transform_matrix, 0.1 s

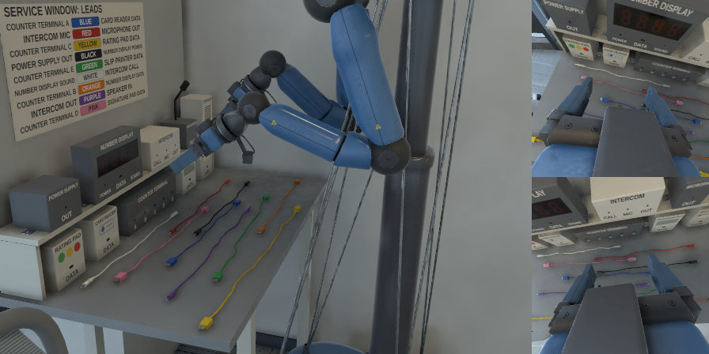R 410 -73 307, 66 0 -75, 0 -100 0, 94. L 412 217 270, 78 0 -63, 0 -100 0, 94. Base. Camera -77 1392 655, 22 -92 -32, -97 -24 1
right matrix: 0.754 -0.004 0.656 0.410 -0.006 -1.000 0.000 -0.073 0.656 -0.004 -0.755 0.307; gripper: 0.094
left matrix: 0.628 -0.001 0.778 0.412 -0.004 -1.000 0.001 0.217 0.778 -0.004 -0.628 0.270; gripper: 0.094
base: 0.000 0.000 0.000

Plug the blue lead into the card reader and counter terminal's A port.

right matrix: 0.755 -0.004 0.655 0.412 -0.004 -1.000 -0.001 -0.070 0.655 -0.002 -0.755 0.306
left matrix: 0.629 -0.001 0.777 0.414 -0.002 -1.000 0.000 0.219 0.777 -0.002 -0.629 0.269
